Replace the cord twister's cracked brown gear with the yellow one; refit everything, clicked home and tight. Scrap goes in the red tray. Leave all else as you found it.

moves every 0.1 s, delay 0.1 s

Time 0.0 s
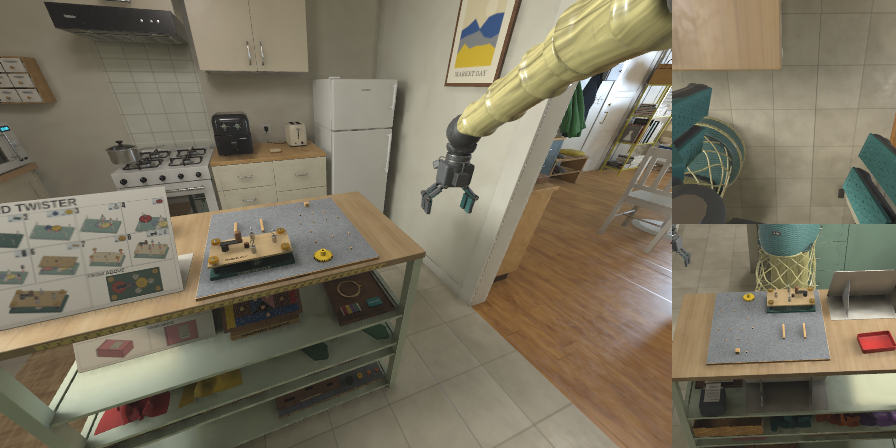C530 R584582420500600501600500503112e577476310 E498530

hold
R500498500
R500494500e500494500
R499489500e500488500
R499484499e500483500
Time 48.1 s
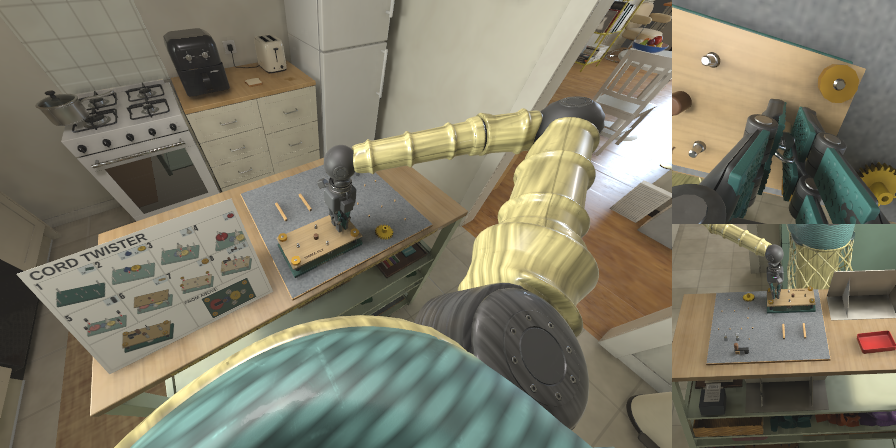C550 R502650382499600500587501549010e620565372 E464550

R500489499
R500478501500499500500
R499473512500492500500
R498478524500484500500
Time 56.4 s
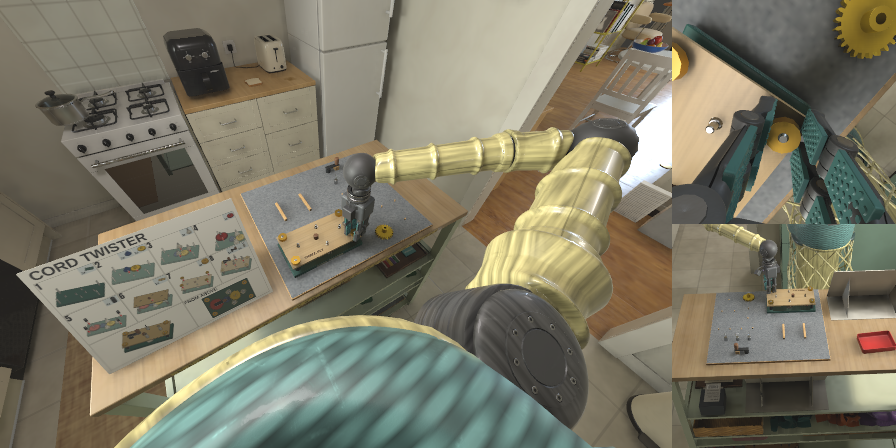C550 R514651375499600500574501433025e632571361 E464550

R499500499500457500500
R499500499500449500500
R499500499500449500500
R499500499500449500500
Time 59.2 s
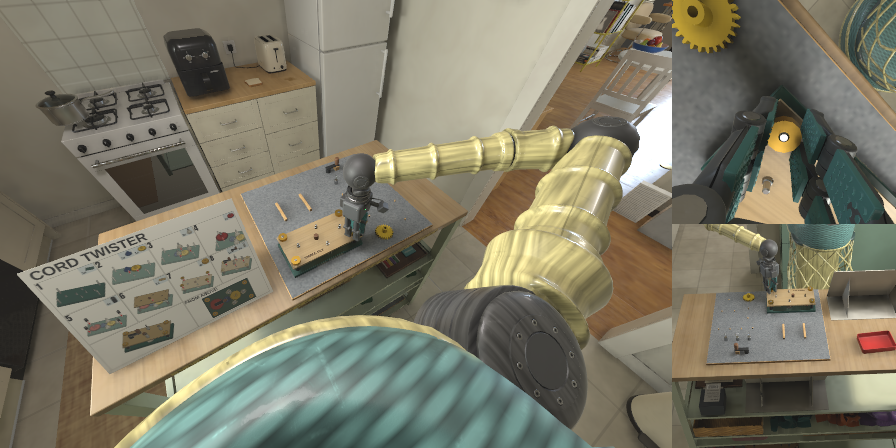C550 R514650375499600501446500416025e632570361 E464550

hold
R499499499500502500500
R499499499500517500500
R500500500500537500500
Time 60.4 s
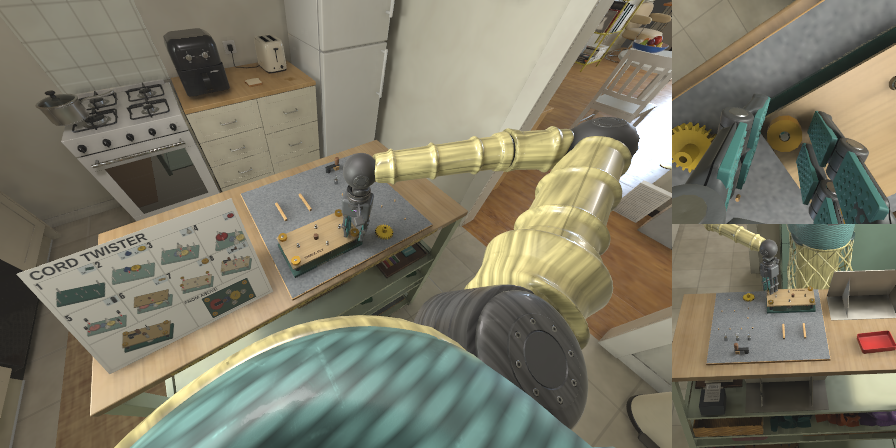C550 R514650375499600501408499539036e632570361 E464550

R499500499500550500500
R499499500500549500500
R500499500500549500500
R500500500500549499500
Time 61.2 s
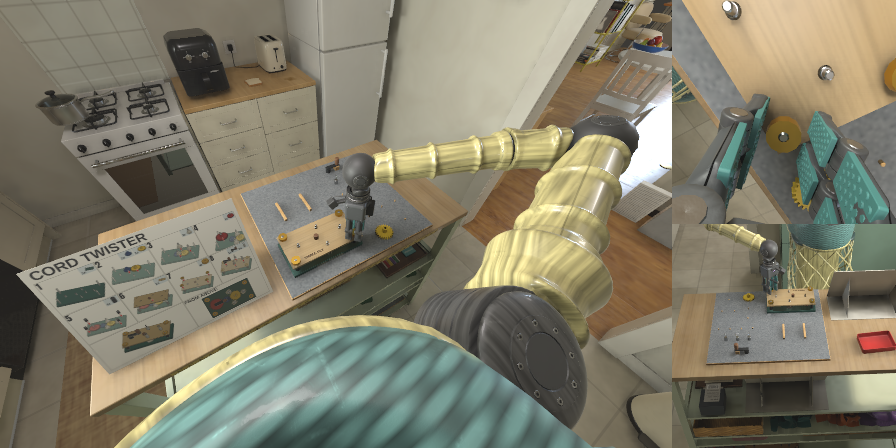C550 R514650375499600500535500594036e632569361 E464550

R499500500500550500500
R499499500500550500500
R499500499500549500500
R500500499500549500500
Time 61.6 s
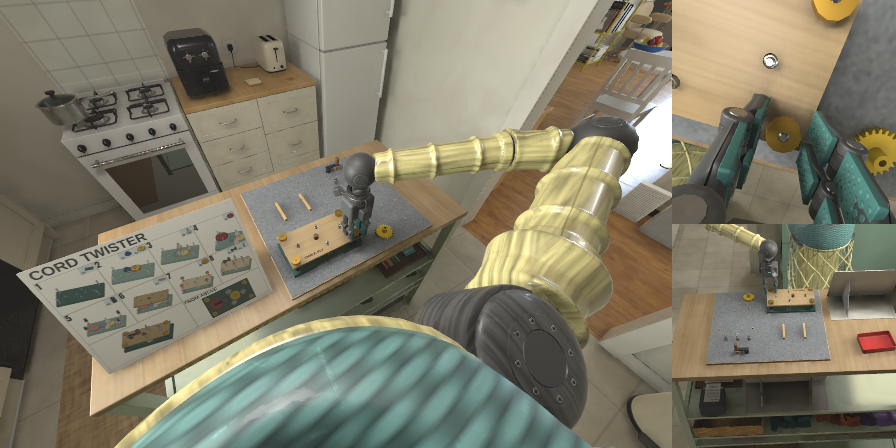C550 R514650375499600500590501544036e632570361 E464550

R500500500500550500500
R500500500500550500500
R500500499500549500500
R499499499500549500500
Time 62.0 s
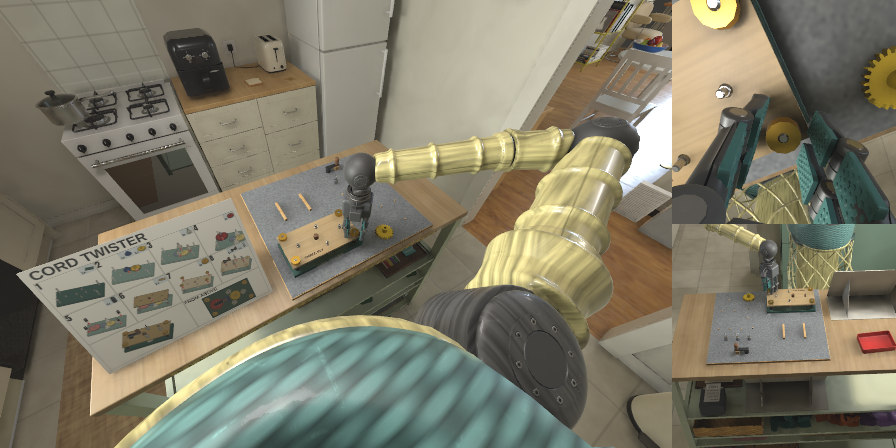C550 R514650375499600500595501470036e632570361 E464550

R499499500500550500500
R499499500500543500500e500504501
R500500500500524500500
hold
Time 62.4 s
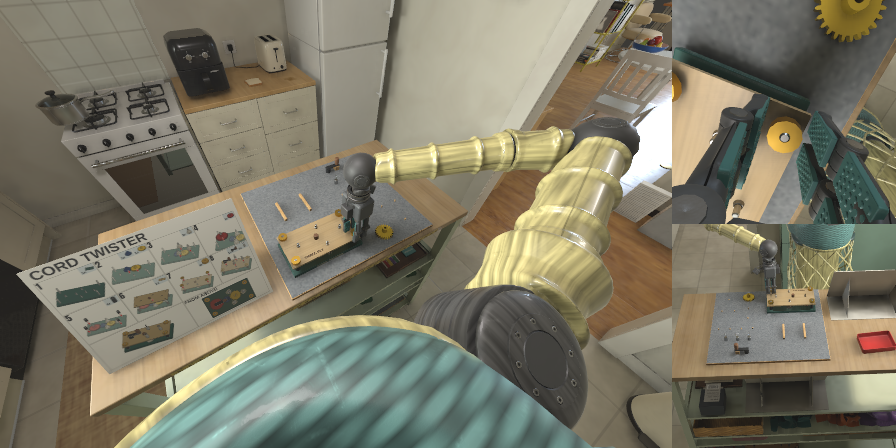C550 R514650375499600500552501415036e633571361 E464550

hold
R499499499
hold
R499500499500500499464
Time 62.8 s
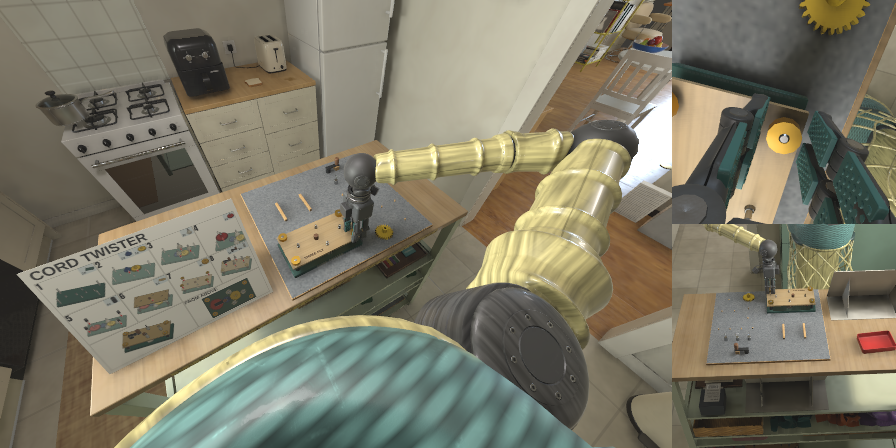C550 R514651375499600500547501412036e633571361 E464550

hold
hold
R500499500
hold
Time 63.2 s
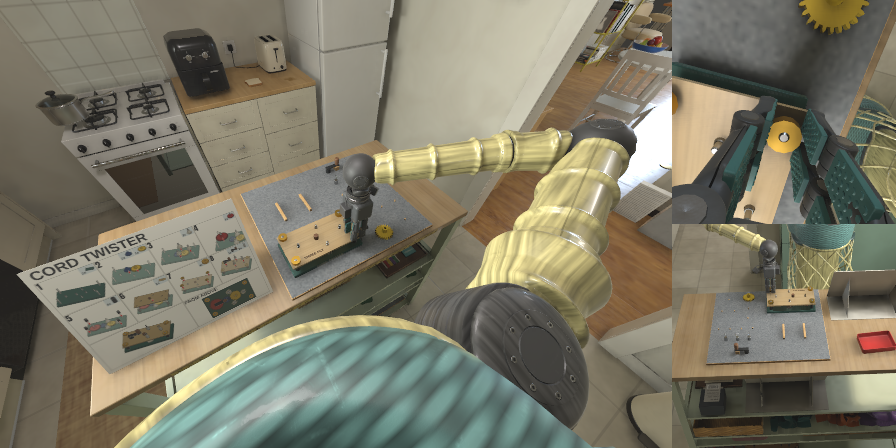C550 R514651375499600500547501412024e632571361 E464550

R500499500500485500500
R500499500500465500500
R500499500500454500500
R500499500500451500500
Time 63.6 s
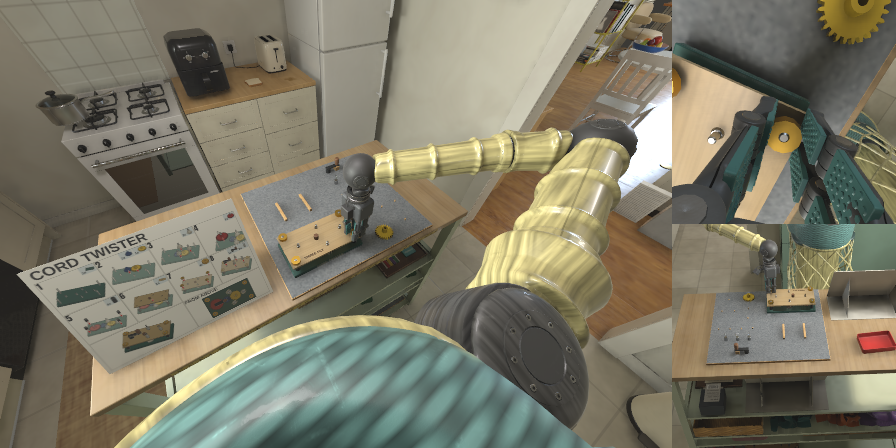C550 R514651375499600500568501426023e632571361 E464550

R500499500500450500500
R500499500500450500500
R500499500500450500500
R500499500500450500500
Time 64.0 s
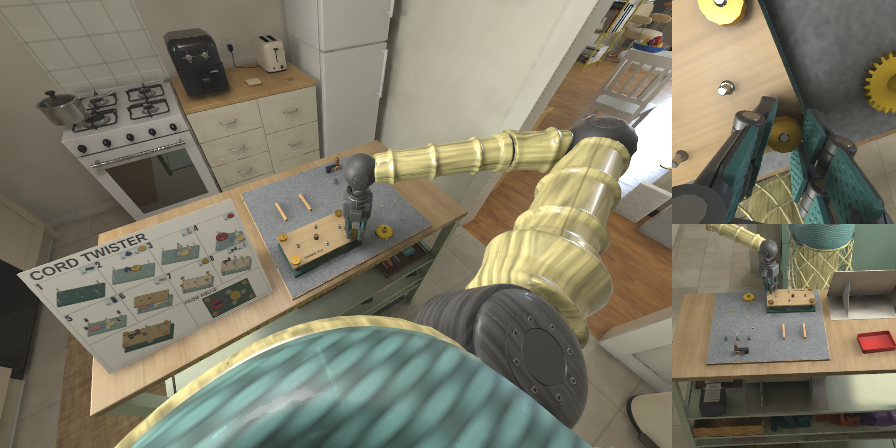C550 R514651375499600500600501493023e632570361 E464550

R500499500500451500500
R500499500500451500500
R500499500500450500500
R500499500500450500500
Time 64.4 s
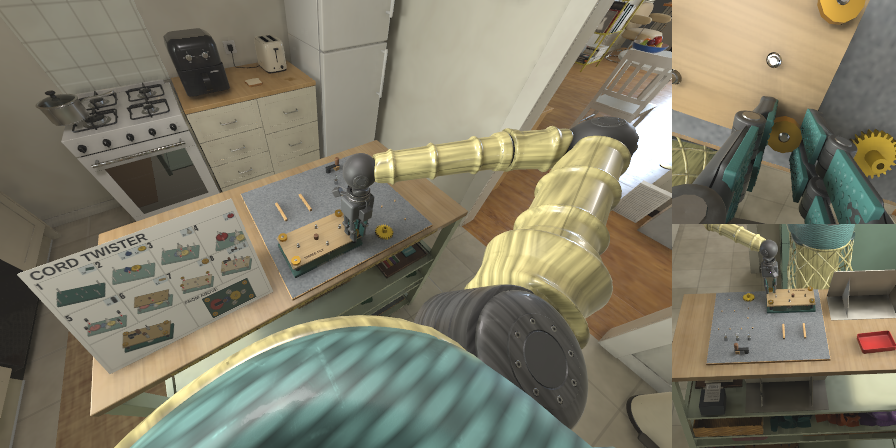C550 R514651375499600500577500563023e632570361 E464550

R500499500500451500500e500503500
R500499500500450500500
R500499500500450500500
R500499500500451500500
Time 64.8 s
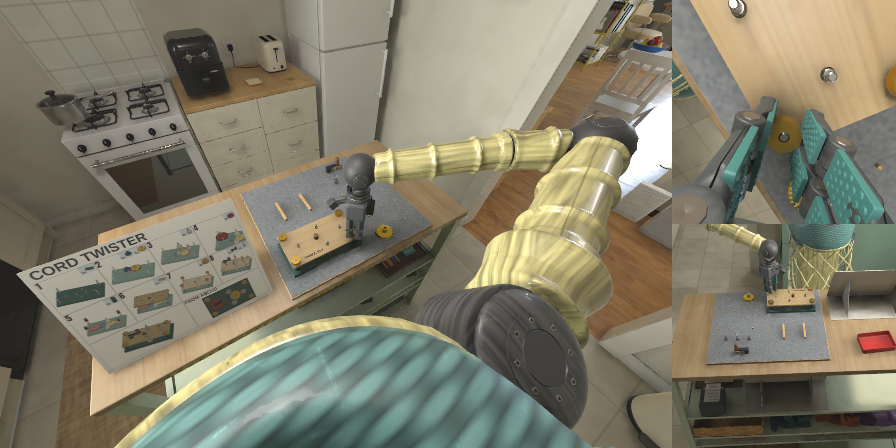C550 R514650375500600500512500599023e632570361 E464550

R500499500500451500500
R500499500499450500500
R500499500499450500500
R500499500500450500500
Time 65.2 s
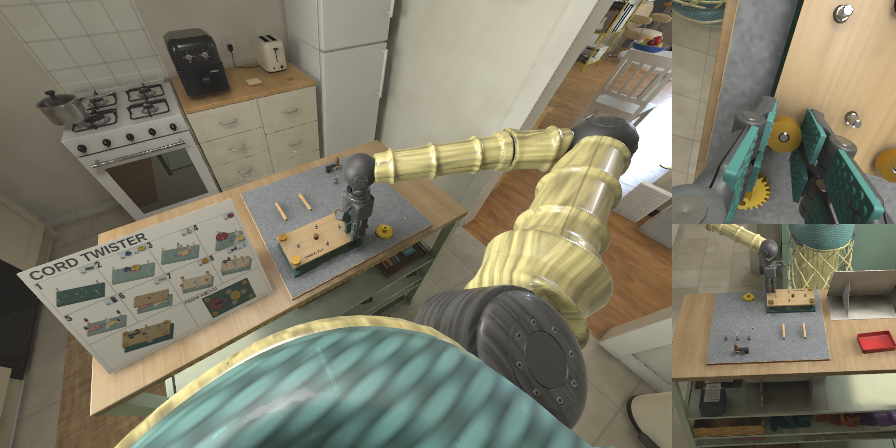C550 R514650375499600500441499581023e632570361 E464550

R500499500500450500500
R500499500500450500500
R500499500500451500500
R500499500500451500500e501504500
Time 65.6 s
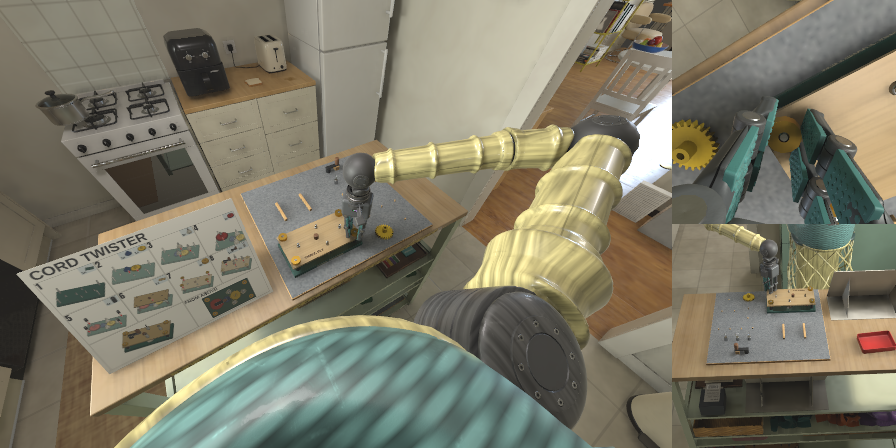C550 R514650375499600500402499517023e632569362 E464550

R500499500500450500500
R500499500500450500500
R500500500500450500500
R500500500500455500500
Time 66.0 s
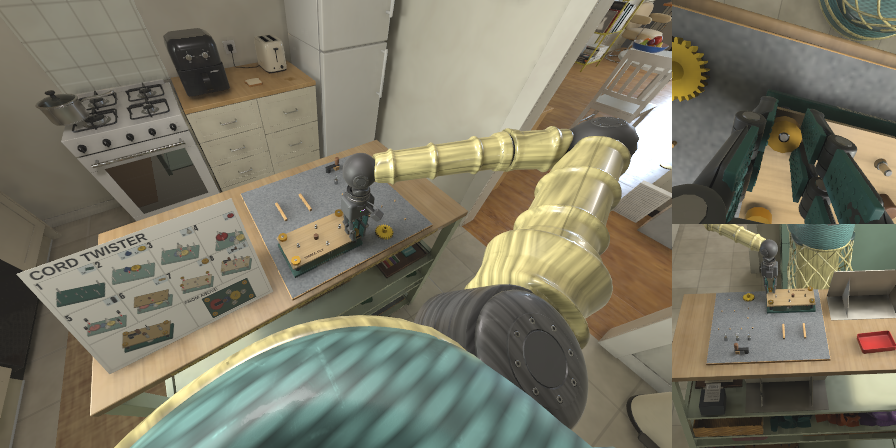C550 R514650375500600501416500445023e632570361 E464550

R500500500500473500500
R500500500500491500513
hold
hold
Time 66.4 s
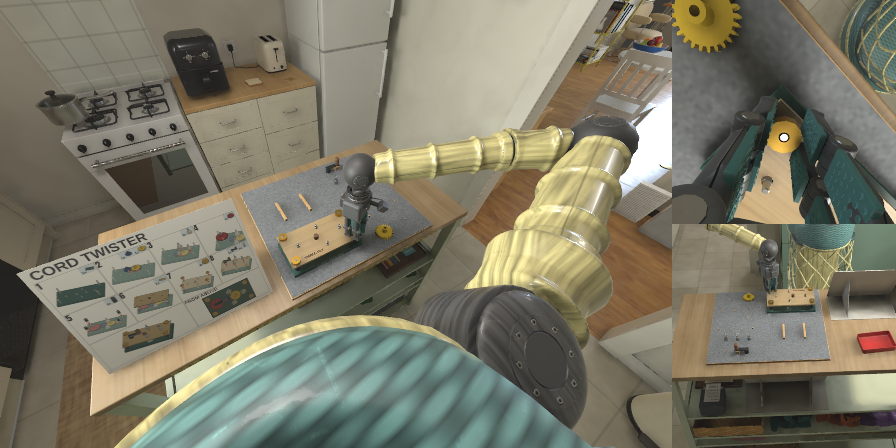C550 R514650375500600501447500415029e632570361 E464550

hold
R499499499500505500500
R499499499500524500500
R500499500500541500500
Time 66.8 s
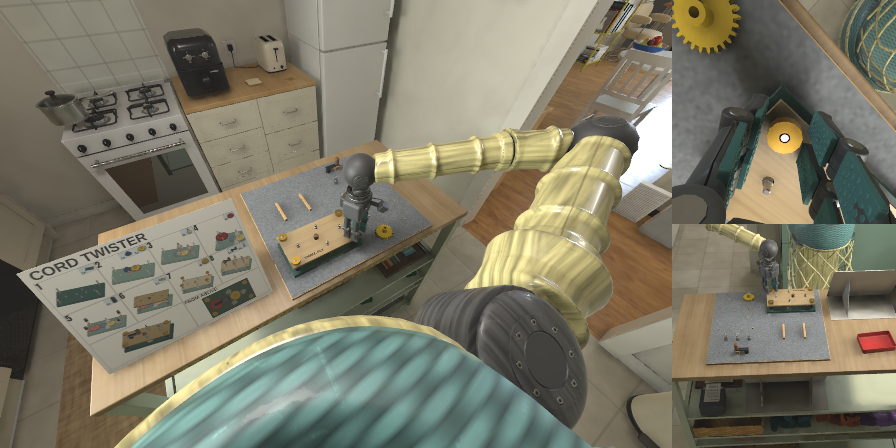C550 R514650375499600501445500417036e632570361 E464550

R500500500500548500500
R499500499500550500500
R499499499500550500500
R500499499500549500500
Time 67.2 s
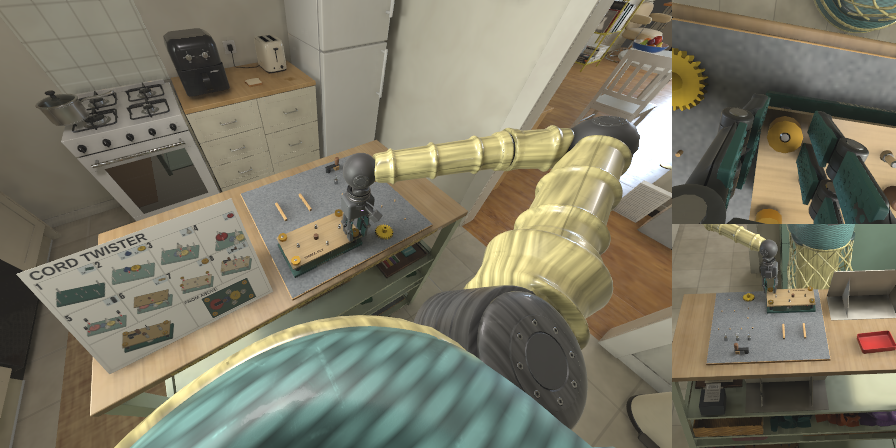C550 R514650375499600500404499471036e632569361 E464550

R500500499500549500500
R500500500500549500500
R499500500500549499500e501503501
R499500499500550499500
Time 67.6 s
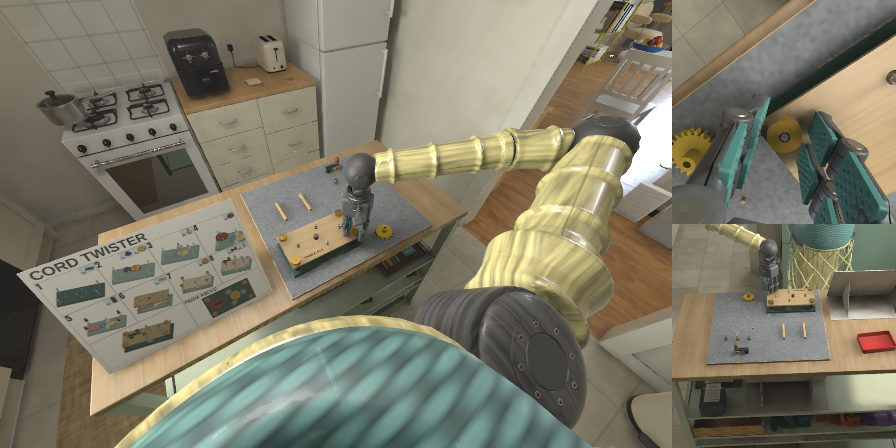C550 R514650375499600500410499544036e632569361 E464550

R500500499500550500500
R500499500501549500500
R500499500500549500500
R499499500500550500500
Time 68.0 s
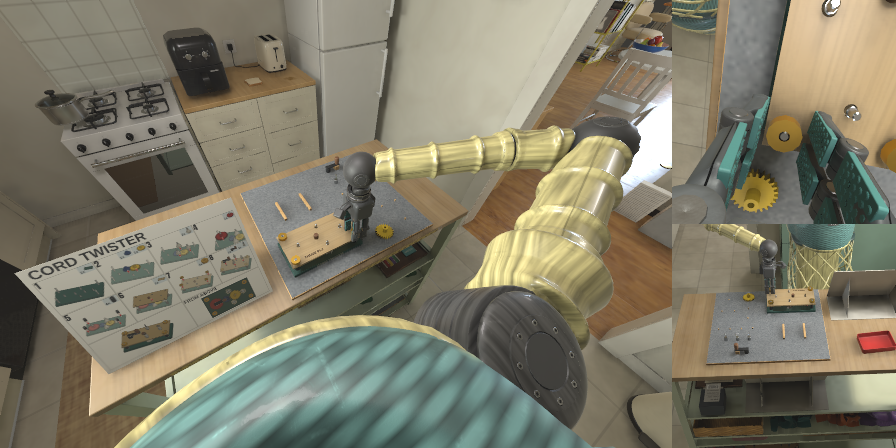C550 R514650375499600500466499594036e632570361 E464550

R499500499500550500500
R499500499500549500500
R500500499500549500500
R500500500500550500500
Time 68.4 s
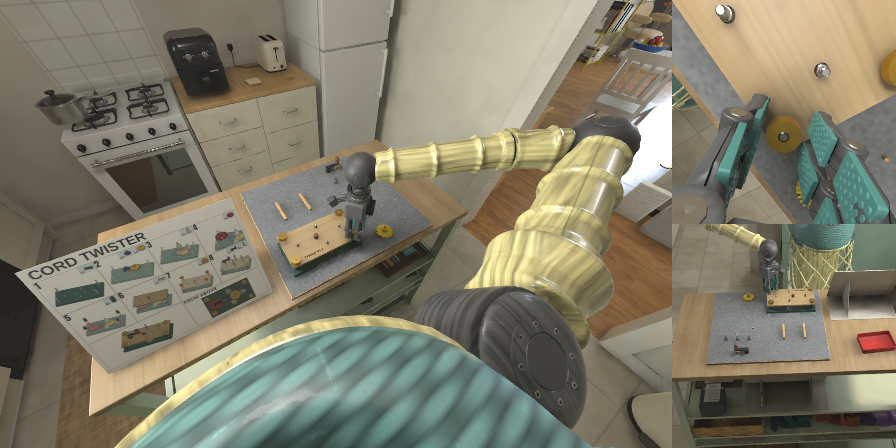C550 R514650375499600500540500592036e632569361 E464550

R499500500500550500500
R499499500500549500500
R500499499500549500500
R500499499500550500500
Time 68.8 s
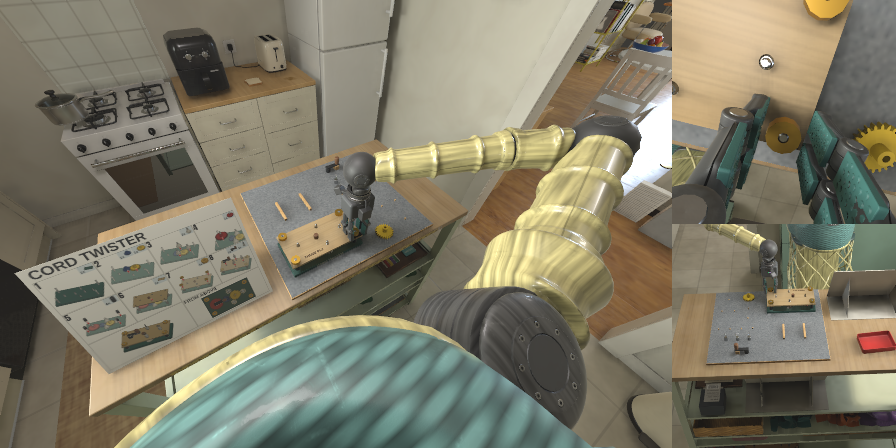C550 R514650375499600500592501539036e632569361 E464550

R500500499500550500500e499503501
R499500500500549500500
R499500500500549500500
R499499500500549500500
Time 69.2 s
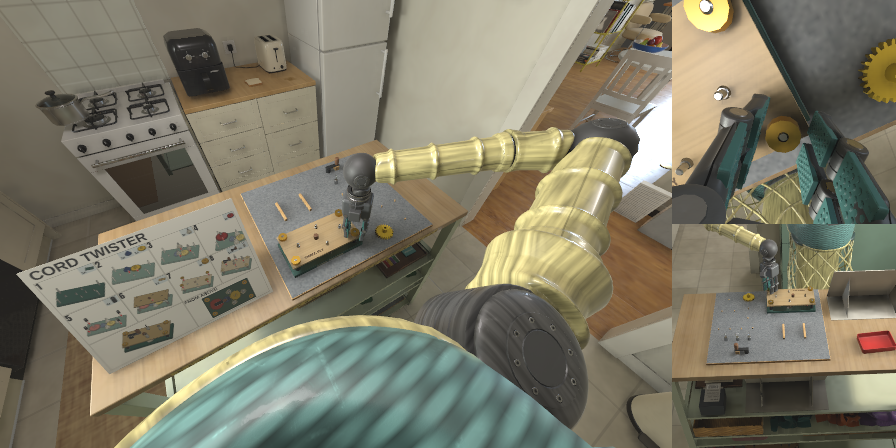C550 R514650375499600500594501465036e632570361 E464550

R500499499500550500500
R500500499500539500500
R500500499500518500500
hold
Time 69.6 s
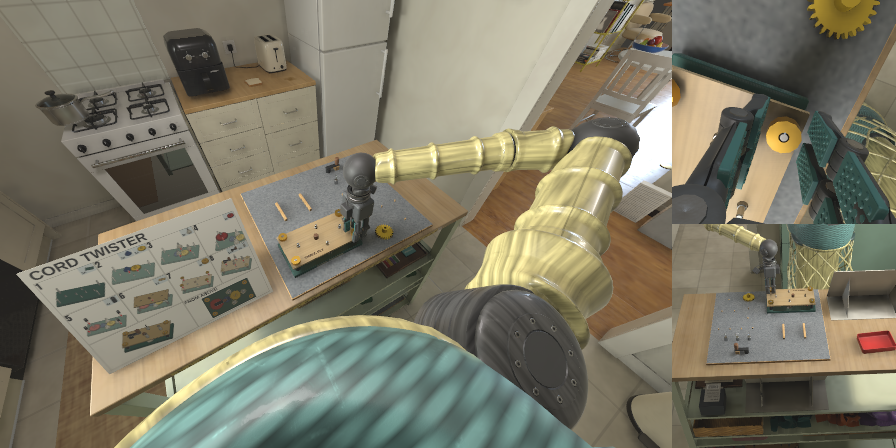C550 R514650375499600501550501413036e632570361 E464550

R499500500500500500500
hold
R500500499500500500464
R500499499
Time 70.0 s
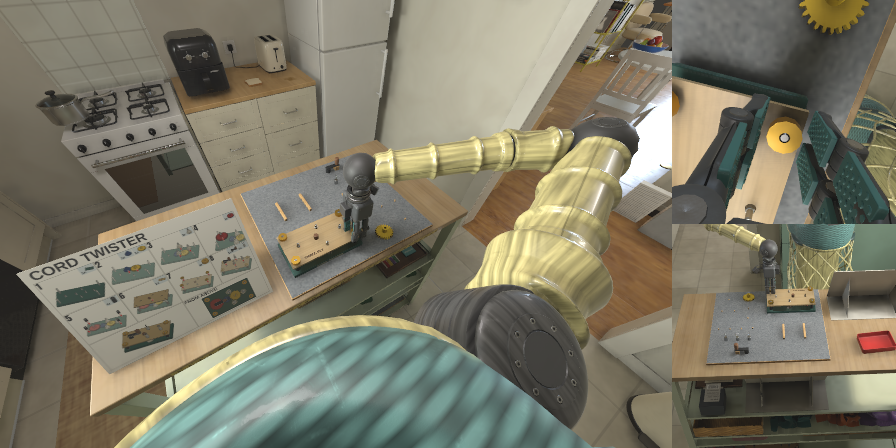C550 R514650375499600501546501411036e632570361 E464550

hold
hold
hold
hold
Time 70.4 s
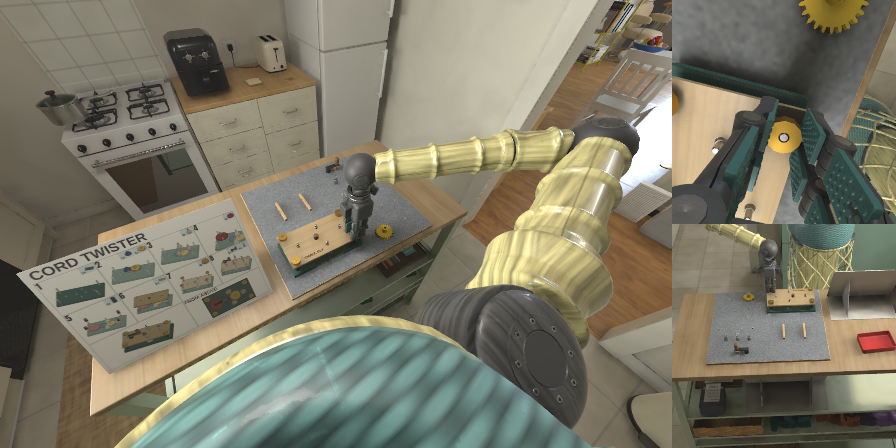C550 R514650375499600500546501411023e632570361 E464550

R500499500500488500500
R500499500500468500500
R500499500500455500500
R500499500500451500500
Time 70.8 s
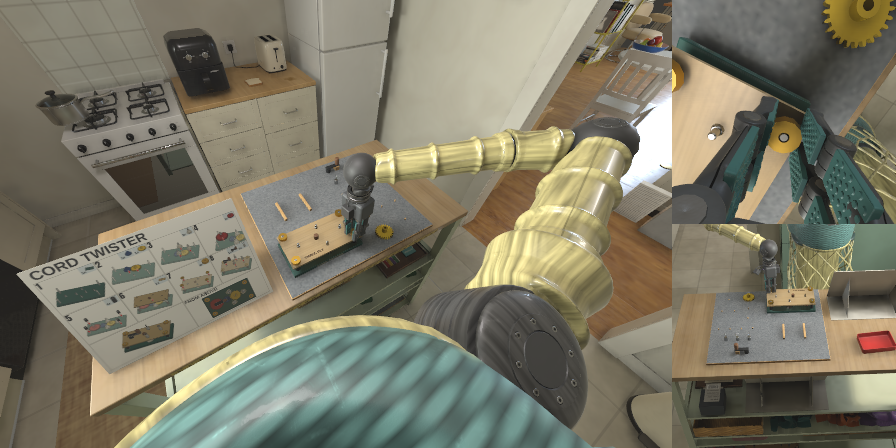C550 R514650375499600500572501430023e633570361 E464550

R500499500500451500500
R500499500500450500500e501502500
R500499500500450500500
R500499500500451500500
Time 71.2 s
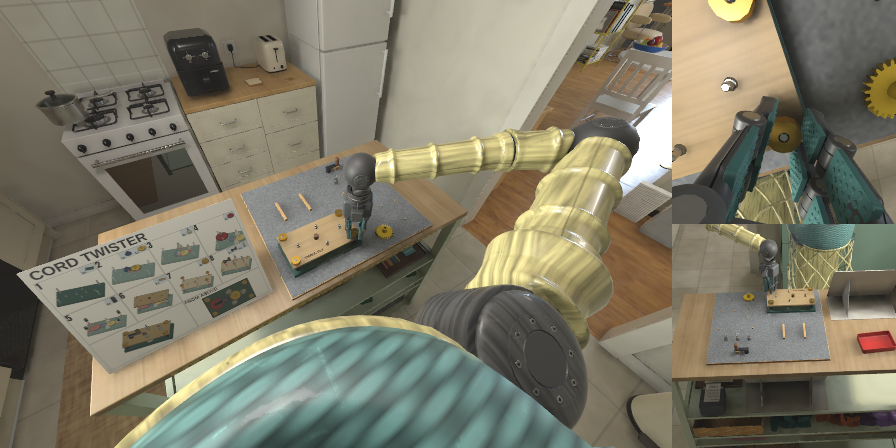C550 R514650375499600500600501499023e633570361 E464550

R500499500500451500500
R500499500500450500500
R500499500500450500500
R500499500500451500500
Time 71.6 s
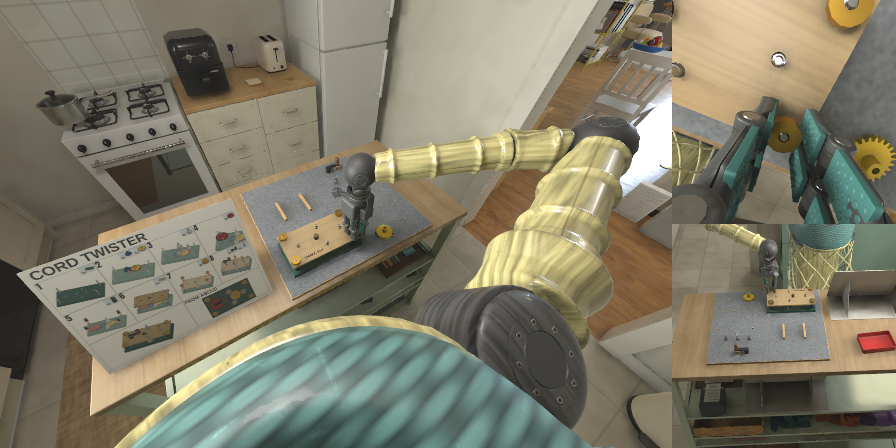C550 R514650375499600500573501568023e632570361 E464550

R500499500500451500500
R500499500500450500500e501503500
R500499500500450500500
R500499500500451500500
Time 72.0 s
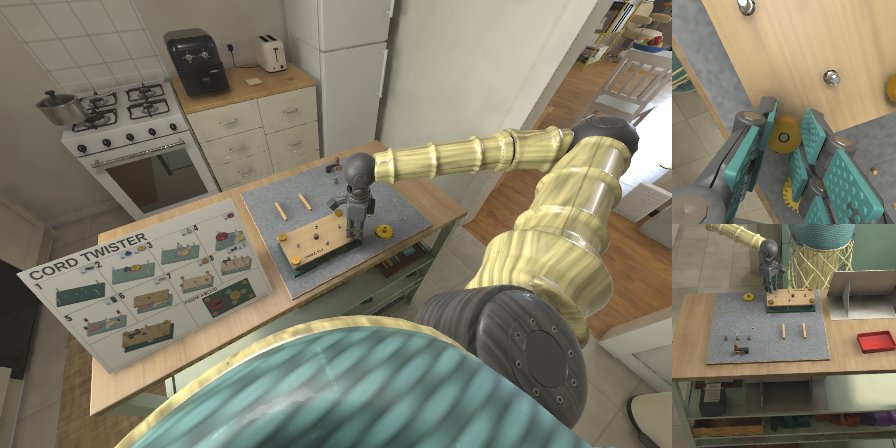C550 R514650375499600500507500600023e632570361 E464550

R500499500500450500500
R500499500500450500500
R500499500500451500500
R500499500500451500500
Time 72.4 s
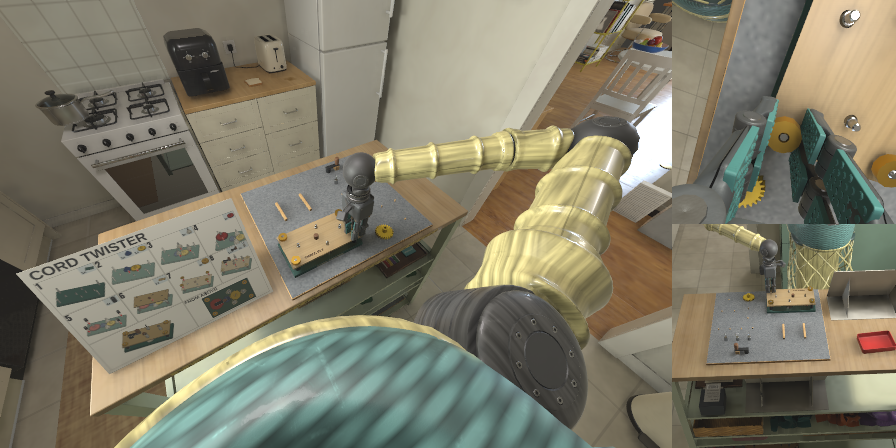C550 R514650375499600500436499577023e632570361 E464550

R500499500500450500500
R500499500500450500500
R500499500500451500500
R500499500500450500500
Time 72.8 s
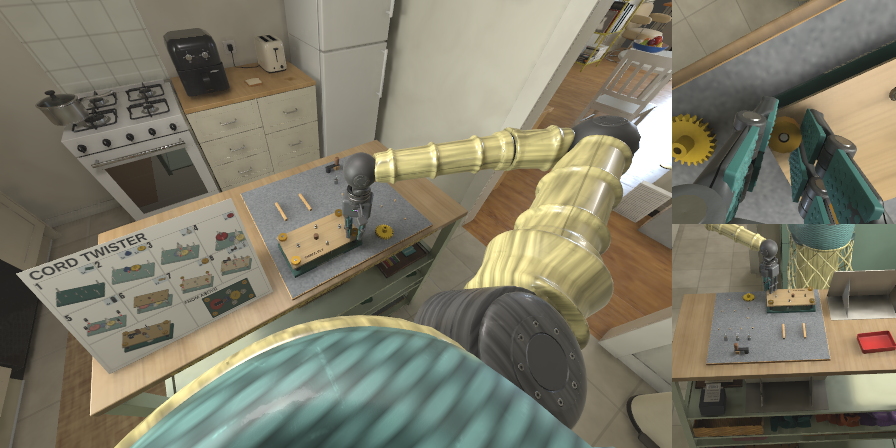C550 R514650375499600501401499512023e632569361 E464550

R500499500500450500500e500502500
R500499500500451500500
R500499500500451500500
R500499500500452499500
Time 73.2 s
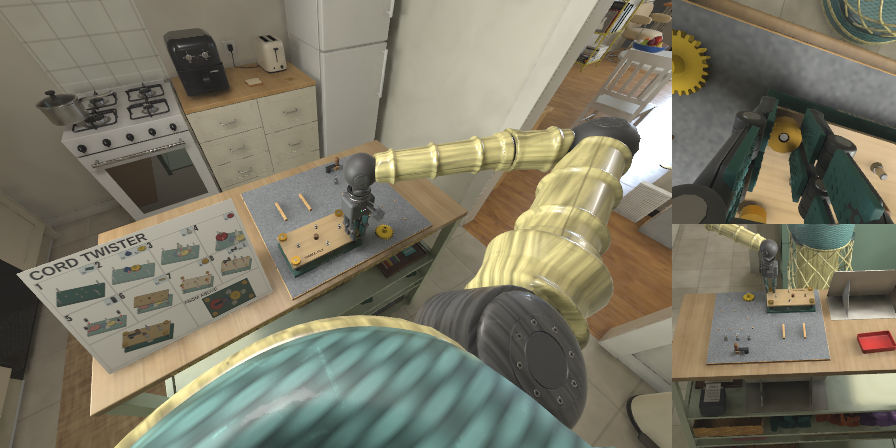C550 R514650375499600501419500441023e632570361 E464550

R500500500500469500500
R500500500500489500513
hold
hold
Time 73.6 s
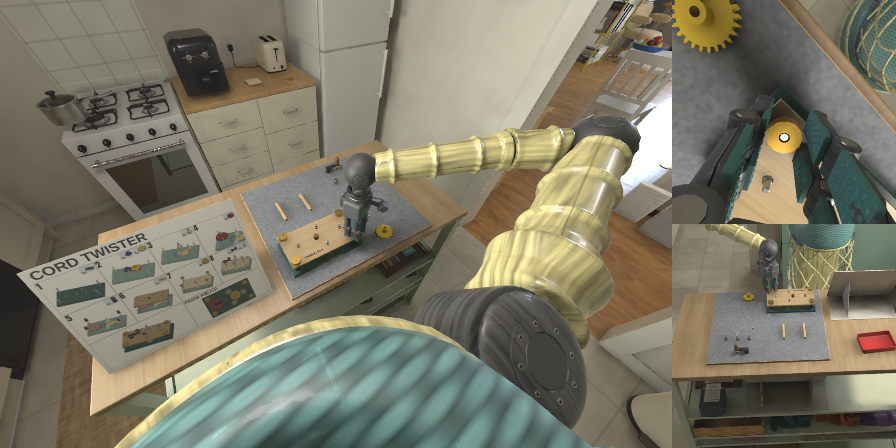C550 R514650375499600501447500415036e632569361 E464550

hold
R499499499500502500500
R499499499500519500500
R499500500500539500500
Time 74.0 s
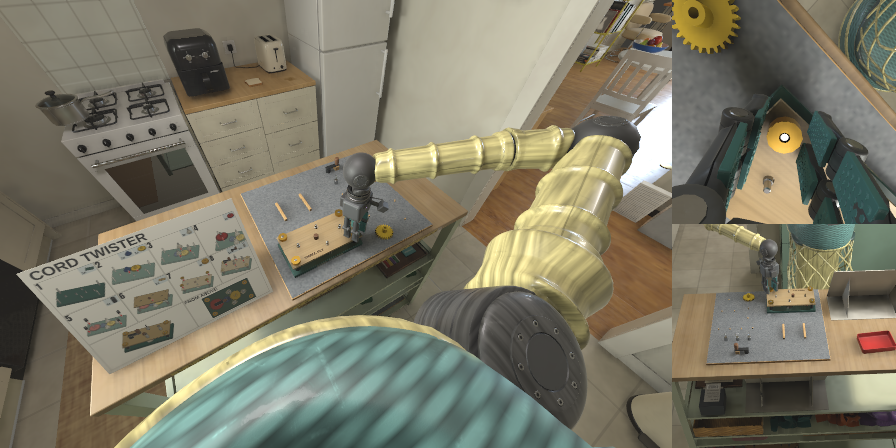C550 R514650375499600501442500418036e632569361 E464550

R500500500500548500500
R500499499500549500500
R500499499500549500500e500503500
R499499500500550500500
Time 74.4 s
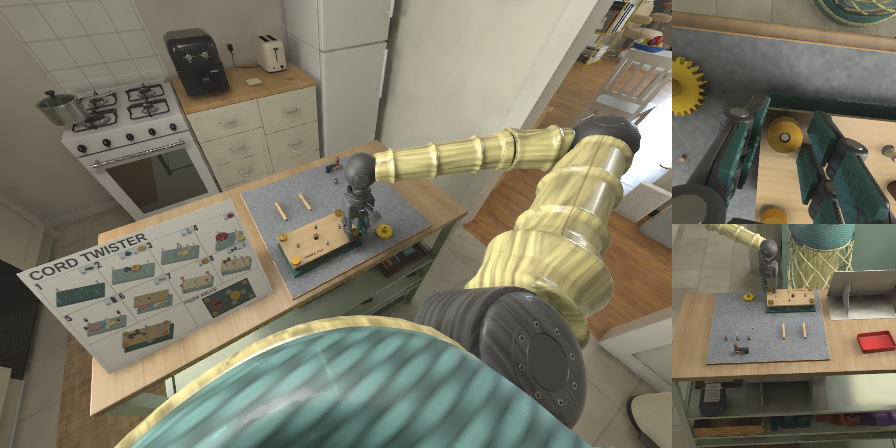C550 R514650375499600500403499476036e632569361 E464550

R499500500500550500500
R499500499500549500500
R500500499500549499500
R500499499500549499500
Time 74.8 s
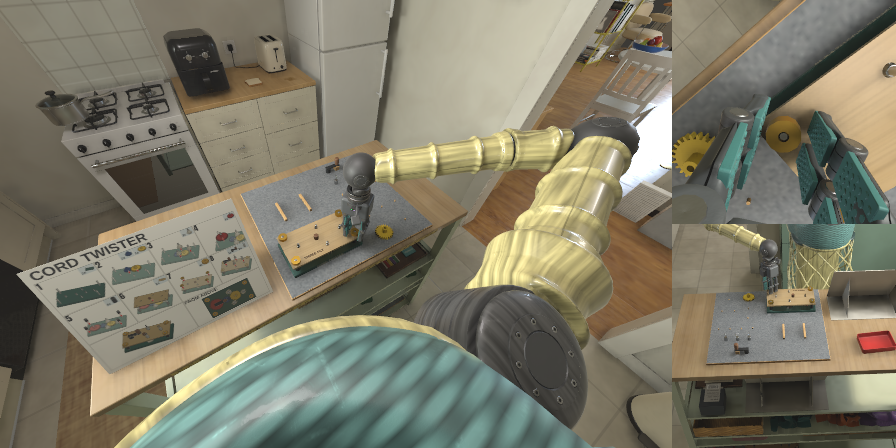C550 R514650375499600500413499549036e632570361 E464550

R499499500500550500500
R499500500500550500500
R500500500500549500500
R500499499500549500500e501504499
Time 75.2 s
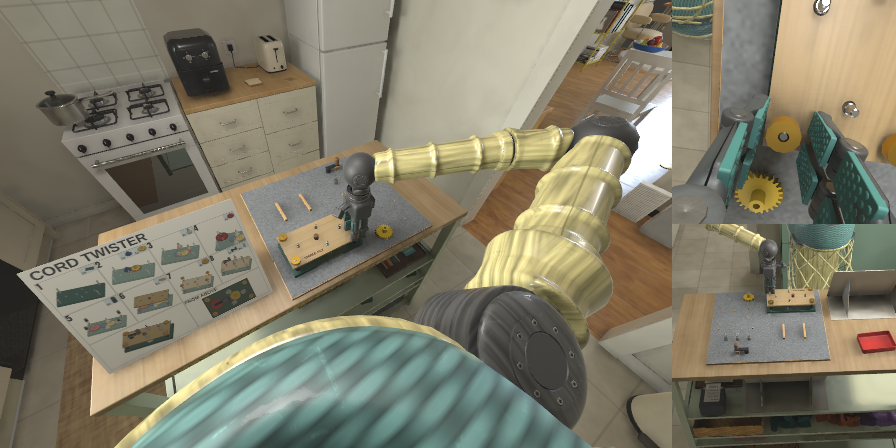C550 R514650375499600500471500596036e632569361 E464550

R500499499500550500500
R500500499500550500500
R499500500500549500500
R499500500500549499500
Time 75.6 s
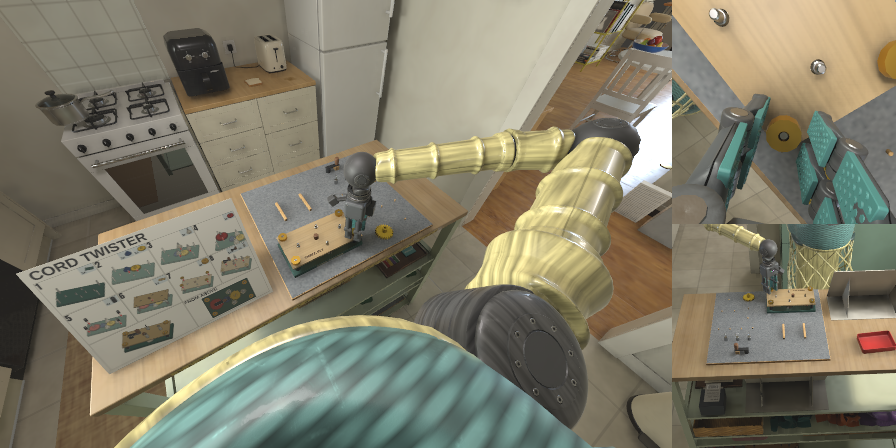C550 R514650375499600500545501589036e633570361 E464550

R499500500500549499500
R500500499500550500500
R500499499500550500500
R500499499500549500500
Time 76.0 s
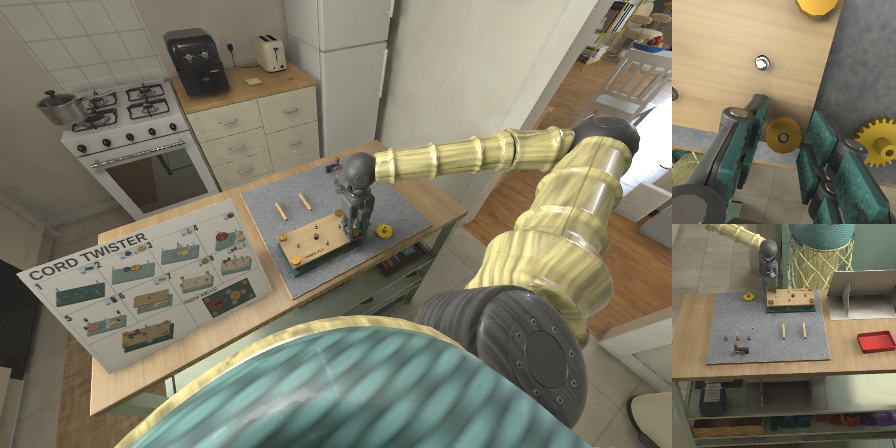C550 R514650375499600500594501533036e632570361 E464550

R499500500501549500500
R499500500500550500500
R499499499500549500500e500503501
R500499499500549500500
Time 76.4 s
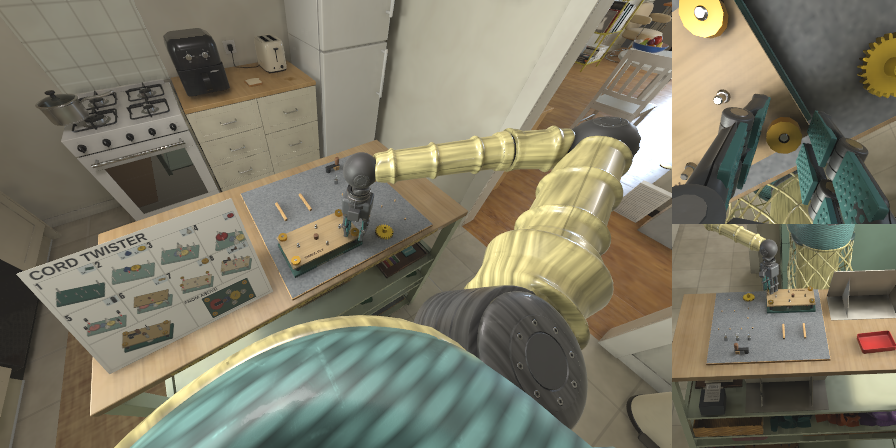C550 R514650375499600500592501460036e632570361 E464550

R500500499500550500500
R500499500500542500500
R499500500500522500500
hold
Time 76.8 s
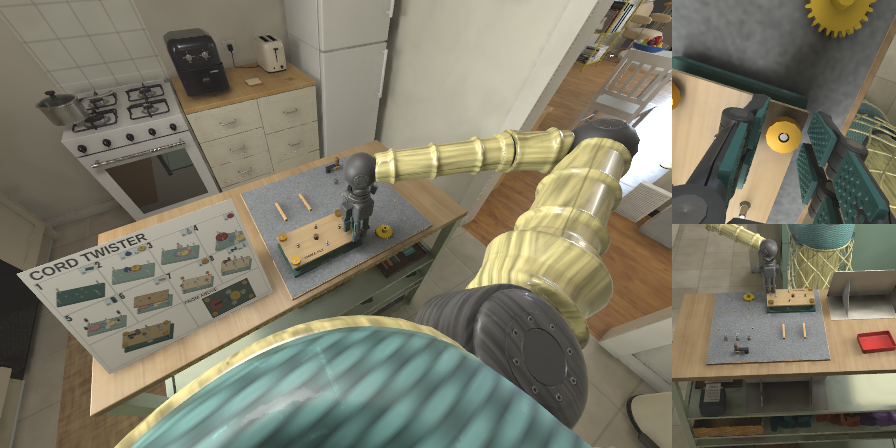C550 R514650375499600500548501412036e633571361 E464550

hold
R500499499500500500464
hold
hold
